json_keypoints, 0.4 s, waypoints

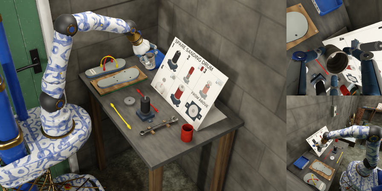R 612 62 191, 48 1 -88, 46 -85 25, 51, tips 0 -33 146, 28 17 146, -31 18 147. Base. Camera -240 -1244 1248, 41 65 -64, 85 -53 0
{"arm": {"points": [554.2, 61.6, 296.8, 595.0, 92.7, 182.6, 628.1, 32.1, 200.2], "thumb": [0.0, -33.4, 146.2], "index": [27.7, 16.5, 145.8], "middle": [-30.5, 17.6, 146.7]}, "base": [0.0, 0.0, 0.000]}

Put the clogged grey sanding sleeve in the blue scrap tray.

{"arm": {"points": [656.2, 183.4, 279.3, 697.3, 216.4, 167.9, 731.4, 173.8, 182.1], "thumb": [0.0, -24.7, 143.8], "index": [21.2, 13.0, 143.9], "middle": [-19.9, 8.2, 143.4]}}
